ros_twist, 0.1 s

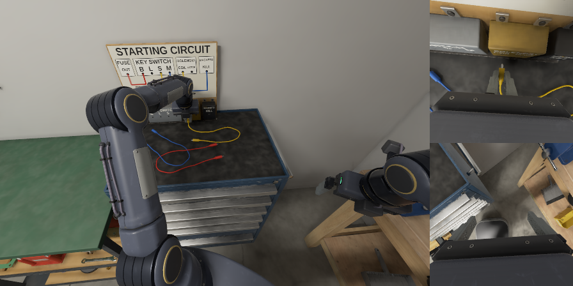R 376 -176 148, 34 0 -94, 0 -100 0, 110. L 594 437 52, 29 17 -94, 51 -86 0, 11. Base. Head 25 45. Camera 46 36 560, 64 30 -71, 43 -90 0

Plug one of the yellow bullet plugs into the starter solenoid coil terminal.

right_twist: {linear: {x: 0.000, y: 0.000, z: 0.000}, angular: {x: 0.00, y: 0.00, z: 0.00}}
right_gripper: {position: 0.110}
left_twist: {linear: {x: 0.034, y: 0.028, z: 0.000}, angular: {x: 0.00, y: 0.00, z: 0.00}}
left_gripper: {position: 0.000}
cmd_vel: {linear: {x: 0.000, y: 0.000}, angular: {z: 0.00}}
head: {pan: 0.00, tilt: 0.00}
